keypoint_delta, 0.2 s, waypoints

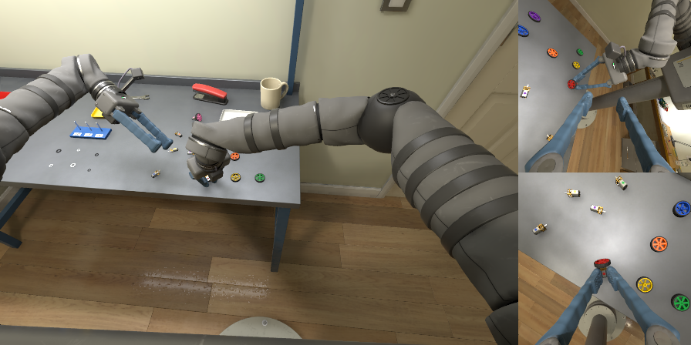R -151 600 435, -19 94 29, 83 0 56, 10. L -256 458 448, 72 49 -49, -7 -65 -76, 50. Camera 619, 0 79 61, 100 0 0

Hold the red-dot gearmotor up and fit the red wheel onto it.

R500503499508500506491500496 L500500500500500500500501499
